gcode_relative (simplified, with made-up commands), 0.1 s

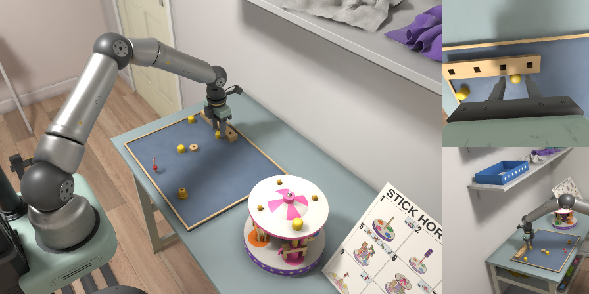R 632 172 824, 1 0 -100, 0 -100 0, 42. Camera 55 -749 1708, 40 63 -67, 83 -56 -3

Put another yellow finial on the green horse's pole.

G91 G1 X-0.1 Y-0.2 Z-4.5
